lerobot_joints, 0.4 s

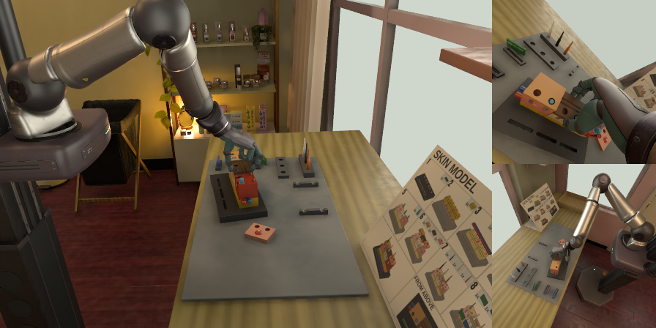R joints 18 68 53 115 49 -49 -71, 492 197 112, -2 1 -100, 98 19 -1, 47, tips 15 14 124, 24 77 125, 6 77 125, -10 43 56, -22 42 51. Torso joints 858. Base. Camera 516 -834 615, -1 90 -43, 100 -1 -4
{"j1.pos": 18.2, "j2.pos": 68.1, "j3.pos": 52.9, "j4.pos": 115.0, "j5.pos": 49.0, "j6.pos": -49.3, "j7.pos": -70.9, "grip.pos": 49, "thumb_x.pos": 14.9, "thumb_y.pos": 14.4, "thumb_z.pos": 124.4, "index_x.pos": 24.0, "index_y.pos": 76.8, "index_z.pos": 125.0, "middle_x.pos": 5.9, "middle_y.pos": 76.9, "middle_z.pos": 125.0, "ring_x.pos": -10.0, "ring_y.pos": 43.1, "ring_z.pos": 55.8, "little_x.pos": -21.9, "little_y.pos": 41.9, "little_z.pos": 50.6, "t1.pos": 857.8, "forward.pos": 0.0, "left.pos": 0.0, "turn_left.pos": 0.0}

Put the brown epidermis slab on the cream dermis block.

{"j1.pos": 18.2, "j2.pos": 67.8, "j3.pos": 52.9, "j4.pos": 115.0, "j5.pos": 49.6, "j6.pos": -49.2, "j7.pos": -71.1, "grip.pos": 54, "thumb_x.pos": 14.9, "thumb_y.pos": 10.7, "thumb_z.pos": 124.3, "index_x.pos": 23.9, "index_y.pos": 80.1, "index_z.pos": 125.1, "middle_x.pos": 6.0, "middle_y.pos": 80.1, "middle_z.pos": 124.9, "ring_x.pos": -10.1, "ring_y.pos": 43.3, "ring_z.pos": 55.6, "little_x.pos": -21.4, "little_y.pos": 41.5, "little_z.pos": 50.8, "t1.pos": 857.2, "forward.pos": 0.0, "left.pos": 0.0, "turn_left.pos": 0.0}
